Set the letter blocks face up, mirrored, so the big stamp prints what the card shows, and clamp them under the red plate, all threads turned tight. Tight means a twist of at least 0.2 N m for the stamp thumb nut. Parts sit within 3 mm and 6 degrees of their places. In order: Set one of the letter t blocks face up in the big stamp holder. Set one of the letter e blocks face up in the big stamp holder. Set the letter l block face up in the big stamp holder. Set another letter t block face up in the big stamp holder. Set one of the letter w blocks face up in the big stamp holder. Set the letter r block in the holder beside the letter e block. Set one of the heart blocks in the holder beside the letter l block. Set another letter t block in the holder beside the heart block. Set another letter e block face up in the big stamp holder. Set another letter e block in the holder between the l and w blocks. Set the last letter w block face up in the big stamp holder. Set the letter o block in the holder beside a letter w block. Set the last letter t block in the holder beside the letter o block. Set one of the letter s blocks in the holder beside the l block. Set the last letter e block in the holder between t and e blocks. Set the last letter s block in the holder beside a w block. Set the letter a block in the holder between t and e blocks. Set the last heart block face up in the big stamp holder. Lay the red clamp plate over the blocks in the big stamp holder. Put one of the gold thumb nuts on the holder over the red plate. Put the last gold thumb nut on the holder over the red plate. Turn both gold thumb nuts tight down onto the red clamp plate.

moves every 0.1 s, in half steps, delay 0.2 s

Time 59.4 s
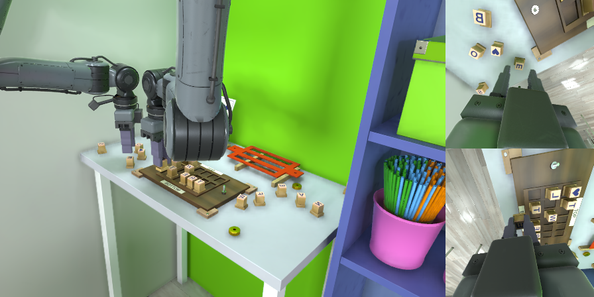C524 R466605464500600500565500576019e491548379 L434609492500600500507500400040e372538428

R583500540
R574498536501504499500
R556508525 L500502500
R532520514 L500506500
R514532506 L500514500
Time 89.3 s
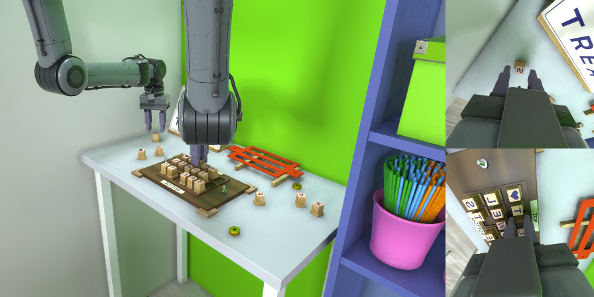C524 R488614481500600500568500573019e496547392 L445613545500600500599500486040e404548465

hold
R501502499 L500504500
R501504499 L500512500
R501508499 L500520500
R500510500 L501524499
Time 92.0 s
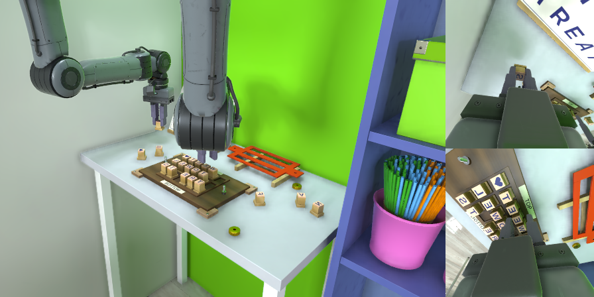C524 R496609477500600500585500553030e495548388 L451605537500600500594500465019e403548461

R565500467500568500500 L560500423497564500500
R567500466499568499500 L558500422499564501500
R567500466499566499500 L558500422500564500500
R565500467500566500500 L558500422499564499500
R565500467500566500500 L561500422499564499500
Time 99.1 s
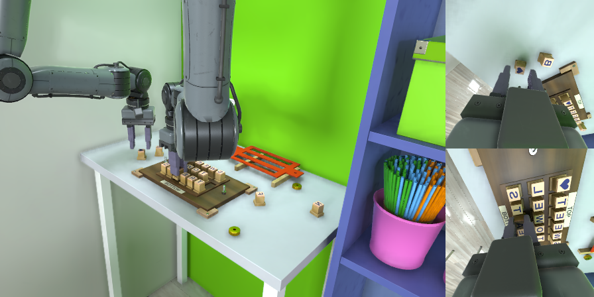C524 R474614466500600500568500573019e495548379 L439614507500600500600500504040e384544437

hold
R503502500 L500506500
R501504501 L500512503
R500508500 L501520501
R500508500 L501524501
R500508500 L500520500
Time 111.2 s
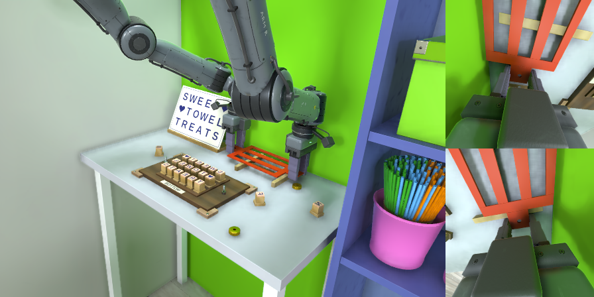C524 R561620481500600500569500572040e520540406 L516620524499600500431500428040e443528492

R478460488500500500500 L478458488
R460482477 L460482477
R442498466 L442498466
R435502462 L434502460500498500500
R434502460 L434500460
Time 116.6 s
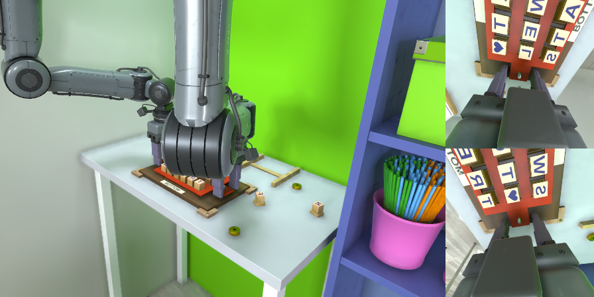C524 R507617450500600500568500573052e494547362 L462617492500600500432500427052e386547456

R534482540 L522482447501462501500
R547496554499500499492 L531496428501448501492
R554500565 L536500415500440500500
R559500568500500500500 L539500410499436499500
R559498568 L539500407500436500500
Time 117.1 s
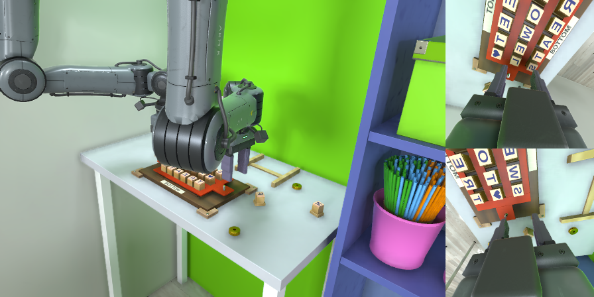C524 R514609458500600500568500573052e492548372 L466609481500600500455500411052e386547449

R557498567 L539500407500434500500
R555498563 L541500408499434499500
R546502553 L539500407499436499500
R534508540 L539500407499436499500
R520516522 L538500408499436499500
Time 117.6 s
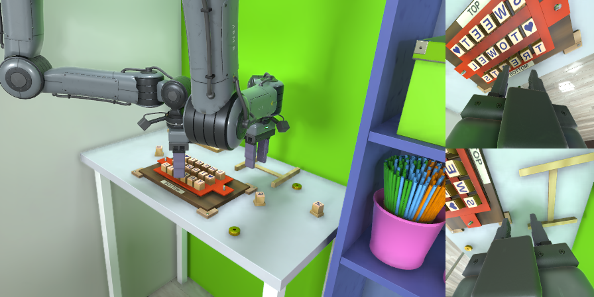C524 R529609474500600500568500573044e501547393 L476609458500600501509501400044e388547457

R507524507 L535500411499438501500
R500524500 L529502425499448501500
R500514500 L522508447499462499500
L514516471499478499500
L506524489500492500500
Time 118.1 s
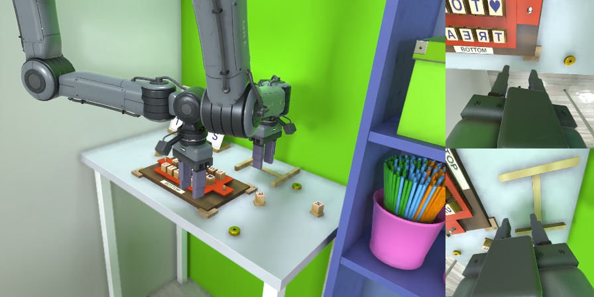C524 R535614482500600500568500573044e507545399 L487609431499600500566501425044e400548457

L502522496
L499514501
hold
hold
hold
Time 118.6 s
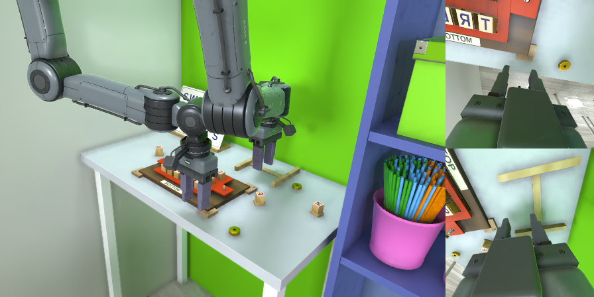C524 R535614482500600500568500573044e507545399 L489614428500600500574500432044e403548456

B501496500
B502484500
B504468500
B506455500
B507450500
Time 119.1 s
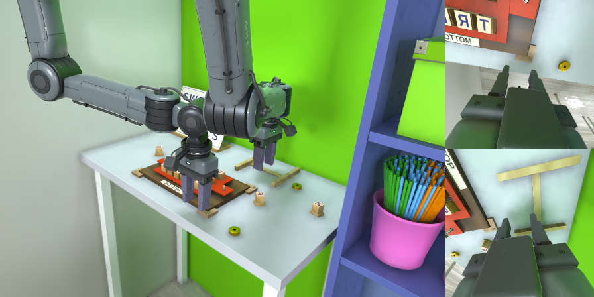C524 R535614482500600500568500573044e509545397 L489615428500600500574500432044e405548455

B507454500
B506465500
R494502503 B503480500
hold
hold
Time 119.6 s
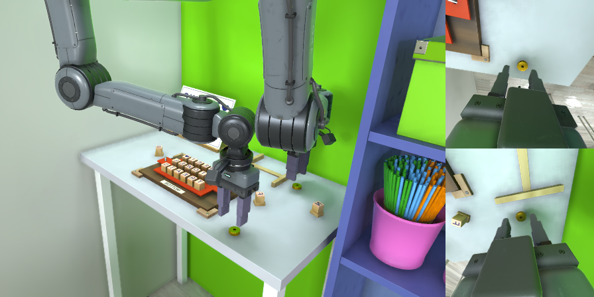C524 R557614468500600500568500573044e530545385 L511614414500600500573500432044e426548442

hold
hold
hold
hold
hold
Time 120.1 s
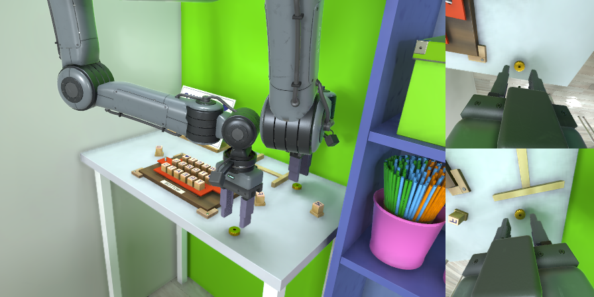C524 R559615467500600500568500573044e531545384 L512614413500600500573500432044e427548441

R501508501 L500508500
R500518503 L500518500
R500532503 L500532500
R500538500 L500540500
R500532500 L500532500
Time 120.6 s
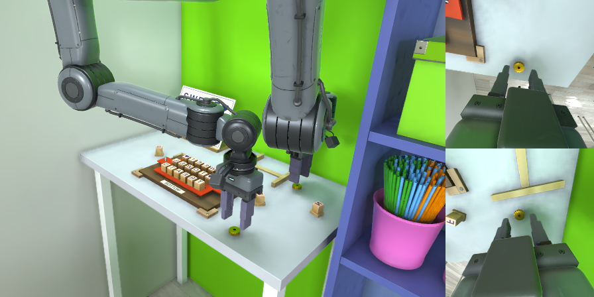C524 R559616467500600500568500573044e532545384 L512616413500600500573500432044e427548441

R500520500 L500518500
L500508500
R500502500
hold
hold
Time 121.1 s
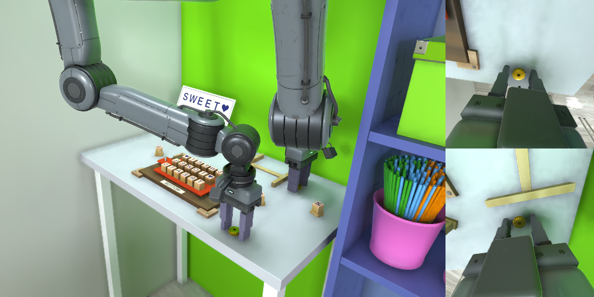C524 R559623467500600500568500573044e534544385 L512623413500600500573500432044e429548440

R500500500500500500460 L499500501500500500460
R499500499500500500460 L500500500500500500460
R500500500500500500460 L500500500500500500460
L500500500500500500460
R500500500
R500500500500500500472
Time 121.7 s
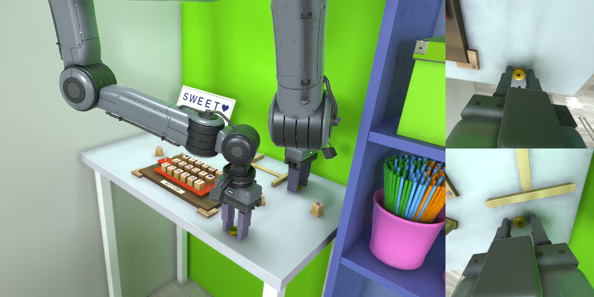C524 R559623467500600500568500573043e534544385 L512623413500600500573500432026e429548440

R500496500 L500498500
R500478500 L500480500
R499458499 L499456501
R494440500500494500500 L495438507500492500500
R487434498500486500500 L489434518500482500500
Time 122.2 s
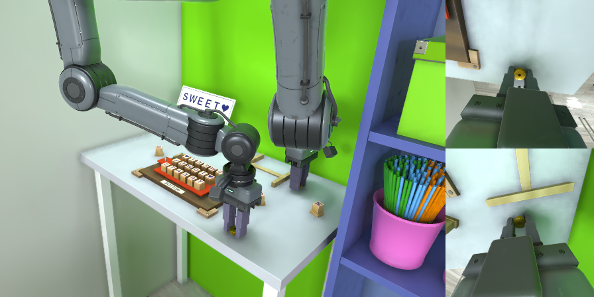C524 R559621467500600500568500573025e534544385 L512622413500600500573500432025e428548441

R472452493499470501500 L474454540500462500500
R459476488499454501500 L461478561500442500500
R447494484500440500500 L450492576501426501500
R444498484500434500500 L446498583501420501500
R443500482500434500500 L446500586500418500500
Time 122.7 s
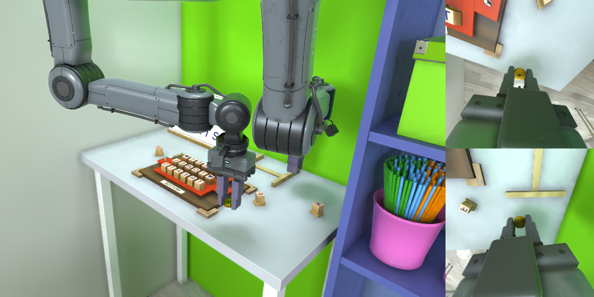C524 R553608466500600500550500587025e527546382 L507608422500600500589499455025e420548444

R441500483500434500500 L444502587500416500500
R441502481499432501500 L444502587501416501500
R444500481499432501500 L446500586501416501500
R443500482500432500500 L445500588503416500500
R443500482500434500500 L444500587503418500500
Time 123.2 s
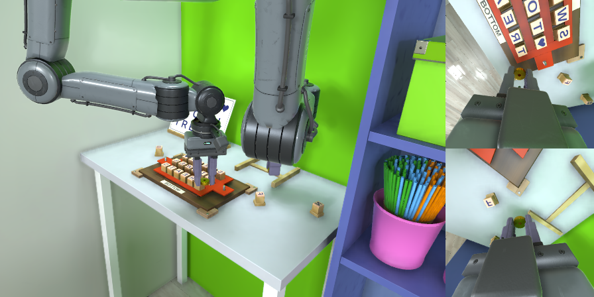C524 R538608461500600500488500599025e522547378 L492608445500600499595500532025e404546444

R443500482499434501500 L446500586500418500500
R441500483499432501500 L447500587500416500500
R443502482500434500500 L447502587501416501500
R443500482500434500500e488502484 L447502587501416501500
R446500482500436500500e485502481 L448502583501418501500
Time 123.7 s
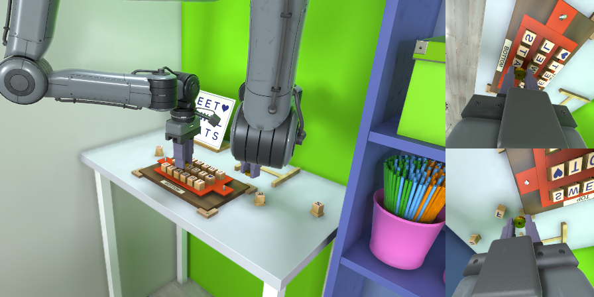C524 R522608456500600500430500572025e518547375 L476608469500600499542500591024e398544434

R448502482499440501500e489502485 L450502576500426500500
R461506487500454500500e500500489 L464504561500444500500
R473510492500470500500e512500492 L477510537501462501500
R489516497500484500500 L491518519501482501500
R496520498 L498522507500494500500
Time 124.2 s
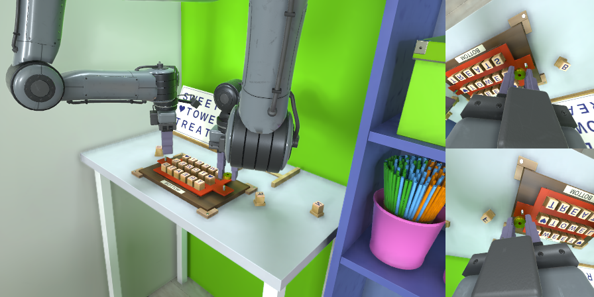C524 R507609451500600500403500523025e516548372 L463608490501600499473501596024e407545428

R503516500 L503518500
R501508501 L501508499
hold
hold
hold
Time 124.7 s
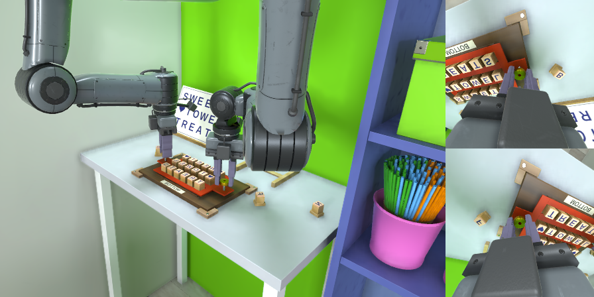C524 R506613451500600500401500516025e522548372 L462613492500600500465500594024e413546425

hold
R500500500
L500502500
R503502500 L500504497
R503506500 L500506497
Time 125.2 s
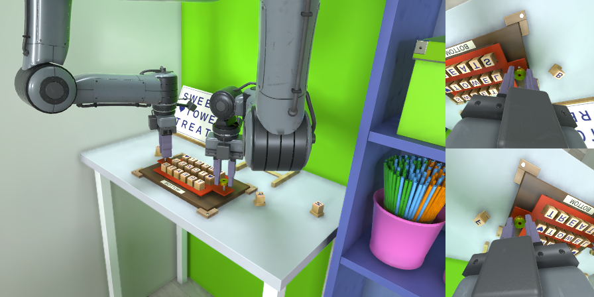C524 R506613451500600500401500516025e522548372 L461613492500600500465500594024e412546425

R503510500 L501508499
R500510500 L500510500
R500510500 L500510500
R500510500 L500510500
R500508500 L500508500
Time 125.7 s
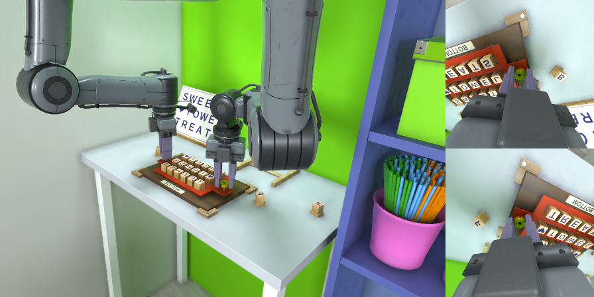C524 R506614451500600500401500517025e525548372 L462614492500600500465500594024e415546424

R500504500 L500504500
hold
hold
R500502500501508501500 L500502500500508500500
R500502500501520501500 L500504500500520500500
R500502500500550500500 L500504500500550500500
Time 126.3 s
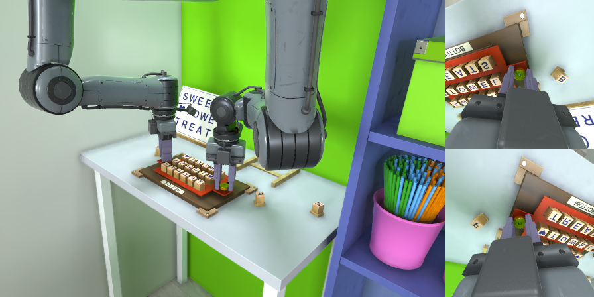C524 R506616451500600500401500517025e527547373 L461616492500600500465500594024e417545422

R500502500500580500500 L500504500500580500500
R500502500500602500500 L500504500500600500500
R500502500499614501500 L500504500500612500500
R497502500500618503500 L500502500500620500500
R497502500500618500500 L500502500500620500500
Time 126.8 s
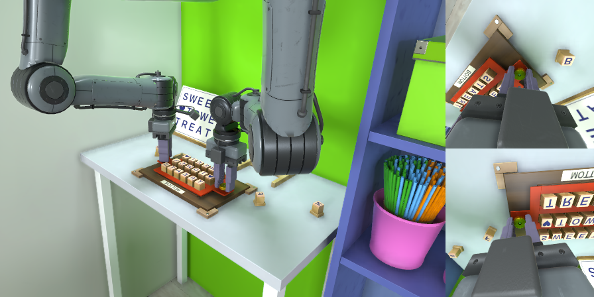C524 R506616451500600500425500566025e524548368 L461616492500600500520500598024e413545422

R499502501500620500500 L500502500500620500500
R499502501501620501500 L500502500500618500500
R499502501501618501500 L500502500500618500500
R499502501501618501500 L500502500500620500500
R497502503500620500500 L500502500500620500500
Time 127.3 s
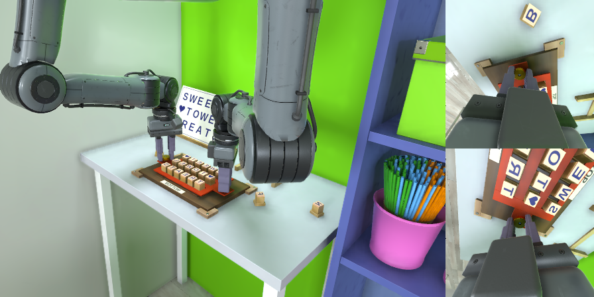C524 R507616451500600500527500596025e521548363 L461616492500600500597500525024e409544421

R497502503500620500500 L501502501500620500500
R497502503501620501500 L501502501500620500500
R500502503503618500500 L501502501500618500500
R500502503501618499500 L500502500500618500500e493506531
R500502503500620500500 L500502500500620500500
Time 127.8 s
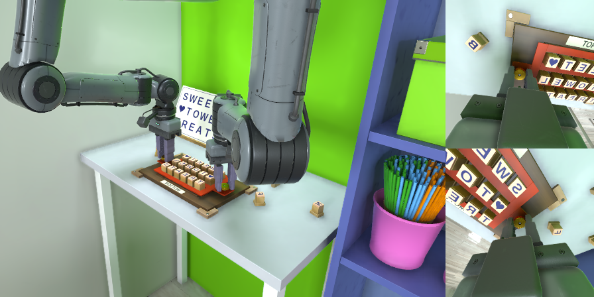C524 R506616451500600499598500518025e518548362 L461616492500600500565500424024e407544423

R500502503501620501500 L501502501500620500500
R500502503500620500500e471498524 L501502501500620500500
R500502503500620500500 L501502501500618500500
R499502501500620500500 L500502500500618500500
R500502500500618500500 L500502500500620500500e481500539
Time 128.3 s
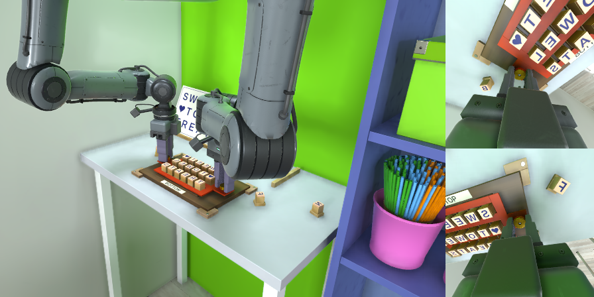C524 R506616451500600500559500419025e514548366 L461616492500600500460500408024e407546432

R500502500500618500500 L500502500500620500500e491500514
R500500500500620500500e468494513 L500502500500618500500e497500503
R500500500500618500500e492498500 L500502500500618500500e499500499
R499500499500610500500e502500496 L500502500500610500500e496500504
R499502499500596500510e497500497 L500502500500596500510e497500506
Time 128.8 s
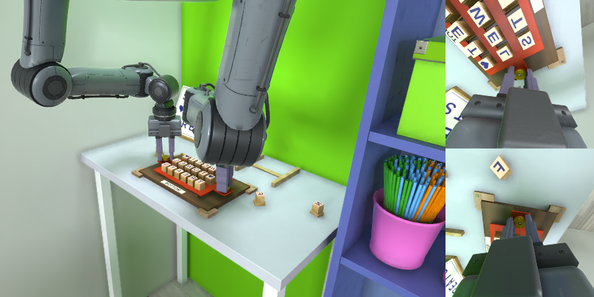C524 R506616451500600500453500412025e505547373 L461616492500600500400500496024e404546439

R499502499500564500509 L500502500500564500500
R499500499500530500500e497500500 L500502500500530500500e499500501
R499500499500510500500 L500502500500510500500
hold
hold
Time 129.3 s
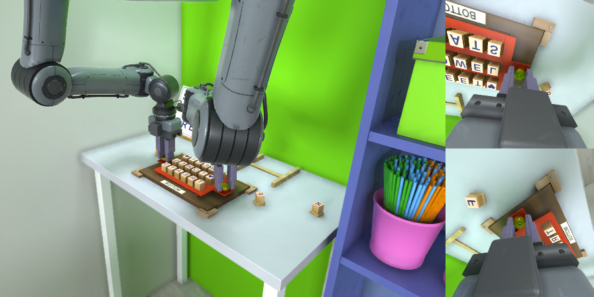C524 R506616451500600500407500464025e504547373 L461616492500600500422500563030e404546440

hold
hold
hold
hold
R500500500500492500500 L500500500500492500500
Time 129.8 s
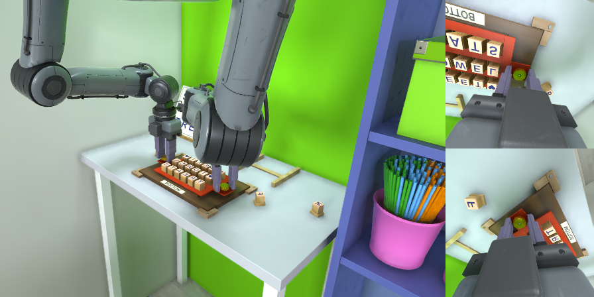C524 R506616451500600500406500465034e504547372 L461616492500600500423500564034e404546440

R500500500500480500500 L500500500500480500500
R501500499500450500500 L500500500500452500500
R501502499500422500500 L500500500500422500500
R501502499500402500500 L501500499500400500500
R500500500500390500500 L500500500500390500500
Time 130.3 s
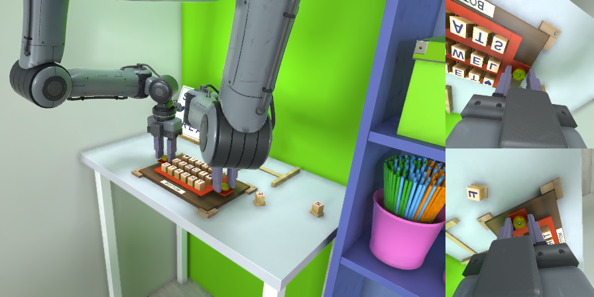C524 R506616451500600500419500441034e507547371 L461616492500600500409500541034e405546437

R500500500500386500500 L500498500500388500500
R501500501501388501500 L500500500500388500500
R500500500501388501500 L500500500501386501500
R499500501500388500500 L499500501501386501500
R499500501500386500500 L500500500501386501500
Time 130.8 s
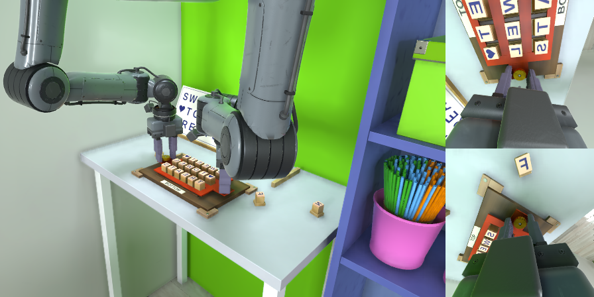C524 R506616451500600500511500401034e515548365 L462616492500600499419500441034e408545426

R500498500500386500500 L500498500500388500500
R500500500500386500500 L500498500500388500500
R500500500499386501500 L500500500501386501500
R500500500500386503500 L500500500501386501500
R499500501501388501500 L499500501500386500500
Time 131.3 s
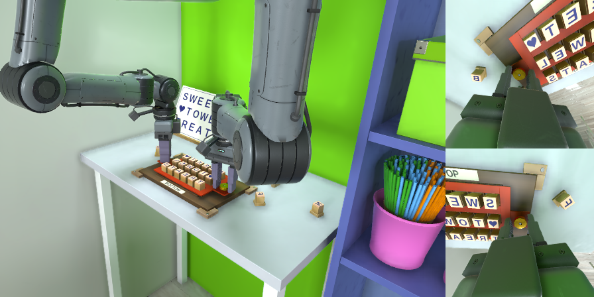C524 R506616451501600500593499464034e519548362 L462616492500600499515499401034e408544422

R500500500500388500500 L500500500500386500500
R501500501500386500500 L501500501500388500500
R499500501500386500500 L500500503501386501500
R499500499500388500500 L500500500501388501500
R500500500500394500500 L500500500500394500500e524504505
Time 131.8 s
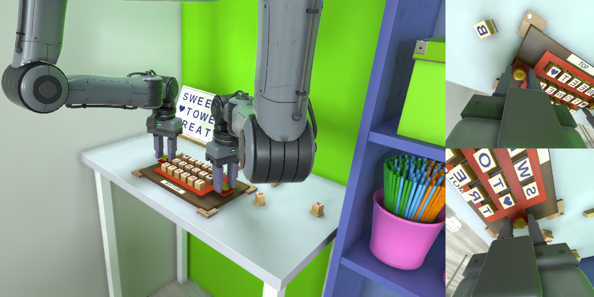C524 R506616451500600500576500566034e521548363 L462616492500600500595500467034e410544421

R500500500500408500466 L500500500500408500466
R501500499500438500500 L500500500500438500500
R500500500499472501500 L499500499500472500500
R497500500499498501500 L500500500500498500500
R497500500500518500500 L500500500500520500500
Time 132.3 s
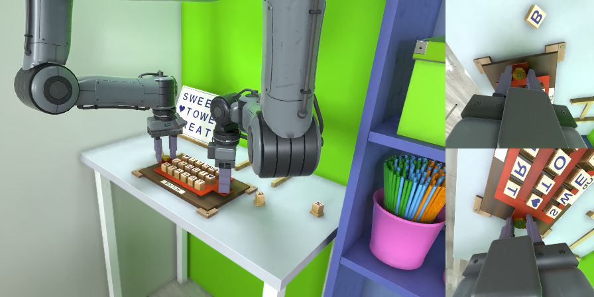C524 R506616451500600500506500600026e524548367 L462616492500600500589500545027e415545422

R497500500500550500500 L500500500500550500500
R497500500500580500500 L500500500500580500500
R497500500500602500500 L500500500500600500500
R497500500500612500500 L500500500500610500500
R497500500500616500500 L500500500500612500500
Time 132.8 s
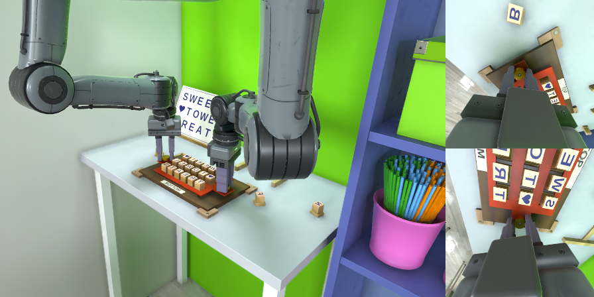C524 R506616451500600500546500589025e523548366 L462616492500600500600500503025e413545421

R499500501501618501500 L500500500500614500500
R499502501501618501500 L500500500500614500500
R499502501500618500500 L500500500500614500500
R499502501500618500500 L500500500500612500500
R499502501501618501500 L500500500500614500500
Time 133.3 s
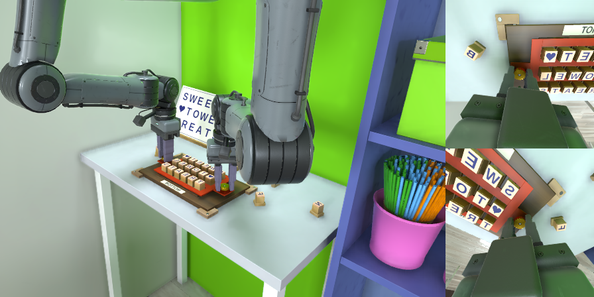C524 R506616451500600500599500512025e520548362 L461616492500600500558500419025e409544421

R499502501501618501500 L500500500500614500500
R499502501500618500500 L500500500500614500500
R499502501500616500500 L500500500500614500500
R499502501500618500500 L500500500500614500500
R499502501500618500500 L500500500500614500500
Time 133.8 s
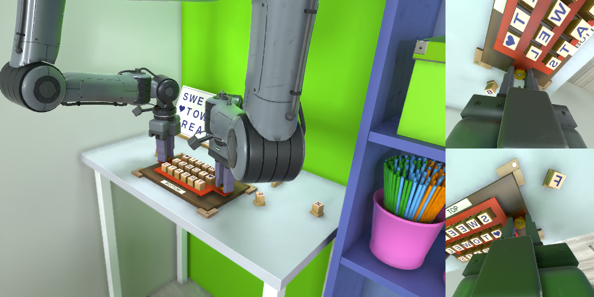C524 R506616451500600500547500412025e517548363 L461616492500600500446500416025e407544424

R497502500500616500500 L500502500500612500500
R497502500500618500500e475498517 L500502500500612500500e497504527
R497502500500618500500 L500502500500612500500
R497502500500610500500 L500502500500606500500
R497502500500598500510 L500502500500594500510
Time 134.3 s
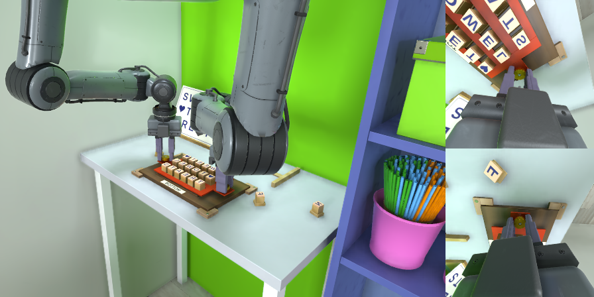C524 R506616451500600500444500417025e512548368 L462616492500600500400500508025e406546431

R497502500500566500509 L500502500500562500500
R497502500500532500500 L500500500500530500500
R497502500500512500500
hold
L500500500
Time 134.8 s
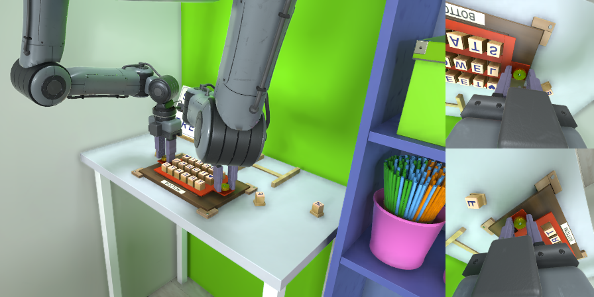C524 R506617451500600500407500464034e505547373 L461616492500600500423500564035e403546440

hold
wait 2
R501500499500494500500 L500500500500492500500
R501500499500480500500 L500500500500480500500
R500498500500450500500 L501500499500452500500
R501498501501422501500 L500500500500422500500
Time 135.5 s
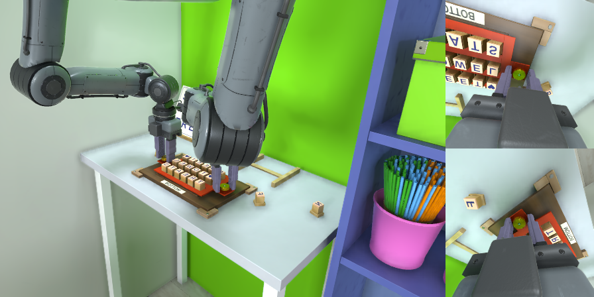C524 R506617451500600500407500464034e504547373 L461616492500600500422500563035e403546440

R503500500501402501500 L501500499500402500500
R500500500500390500500 L500500500500390500500
R497500500500388500500 L499500501500386500500
R500500500501386501500 L499500501500386500500
R500500500501386501500 L500500500500388500500
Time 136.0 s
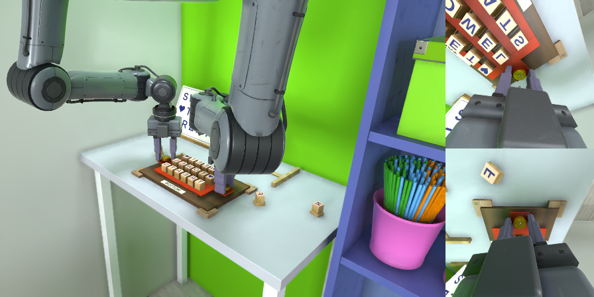C524 R506617451500600499458499409034e512548368 L462616492500600500400500491035e407546430

R500500500500388500500 L500500500501388501500
R499500501500386500500 L500500500501386501500
R500500500501386501500 L500500500501386501500
R500498500501388501500 L501500499500386500500
R500500500500388500500 L500500500500388500500
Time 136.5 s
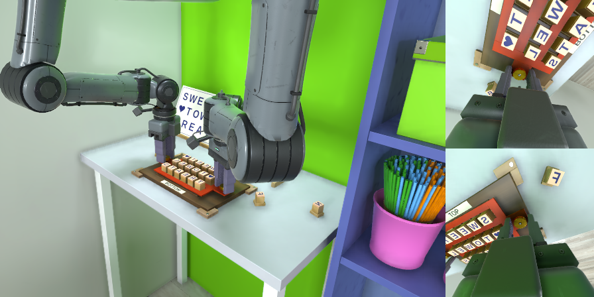C524 R506617451500600500561499421034e517548363 L461616492500600500462500408035e407544423

R500500500500386500500 L499500501500386500500
R500500500500386500500 L500500503501386501500
R500500500500386500500 L500500500501386501500
R501500501500388500500 L500500500500388500500
R499500501499388501500 L500500500500388500500
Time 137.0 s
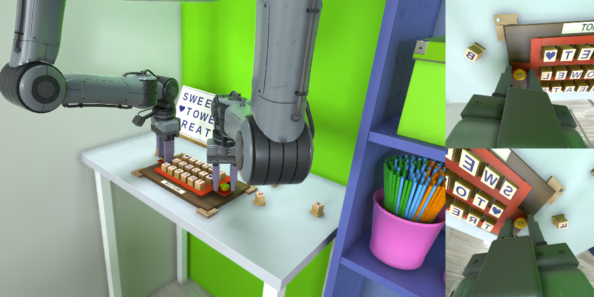C524 R506616451500600500598500517034e520548362 L461616492500600500564500424035e409544421

R497500500499388501500 L500500500500388500500e522504507
R499498501500394500500 L499500501500394500500
R501500499500406500466 L503500500500406500465
R501502499500438500500 L500500500500440503500
R500500500500472500500 L499500501501474501500
